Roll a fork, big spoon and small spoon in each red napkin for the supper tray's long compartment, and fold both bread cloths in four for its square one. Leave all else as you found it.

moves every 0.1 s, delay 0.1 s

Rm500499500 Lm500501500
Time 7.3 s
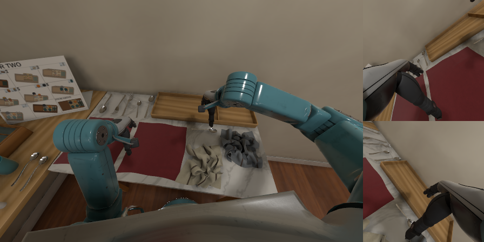C552 R527593334500600500487500599096t515488623i521606624m504606625e600566297 L452600308500600500514500401096t515512623i521394624m504394625e448609242

R500501500 L500500501500501500500
R500502500 L500500501500502500500e492500502
R500504501500501500500t500503501i500498501m500499500 L499500503500505500500t500497501i500502501m500501500e484500504
R500506501500502500500t500511503i500493502m500496501 L499501504500508500500t500489503i500507502m500504501e479500505
R500508502500502500500t500504501i500496501m500496500 L499501506500511500500t500496501i500504501m500504500e476499506
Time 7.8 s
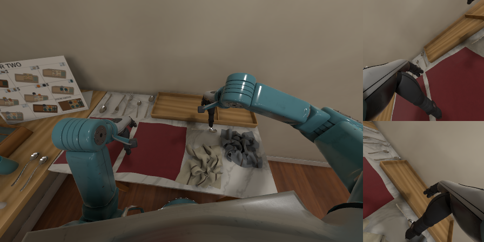C552 R527595335500600500487500599096t515489624i521604625m504605625e600566297 L452600308500600500508500400096t515511624i521395625m504395625e445609243

R501509503500502500500t500508502i500495502m500495500 L498501507500513500500t500492502i500505502m500505500e474497507
R501510503500502500500t500515502i500491502m500493500 L498500508500514500500t500485502i500509502m500507500e473496507
R500511502500502500500t500501500i500498500m500497500 L498500508500514499500t500499500i500503500m500503500e472495507
R500511502500502500500t500498499i500499499m500496500 L498501508500514499500t500502499i500501499m500504500e472494506
R501510502500503500500t500494498 L498501507500514500500t500506498i500498498e473493505
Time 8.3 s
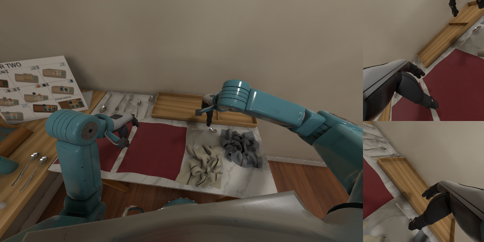C552 R527600336500600500491500600080t515502626i521595627m504597626e600568296 L451600312500600500484500401080t515498626i521405627m504403626e431607246

R501510502500503500500t500499499i500499499m500496500 L498501507500514500500t500501499i500501499m500504500e478493505
R500510502500502500500t500501499i500497500m500496500 L499501508500514499500t500499499i500503500m500504500e485495505
R500510503500502500500t500503500i500496500m500495500 L499501508500514499500t500497500i500505500m500505500e486494506
R501510503500502500500t500503500i500496500m500496500 L498500508500514500500t500497500i500505500e480492506
R501510502500503500500t500504500i500496500m500495500 L498500508500514500500t500496500i500504500m500505500e480491506
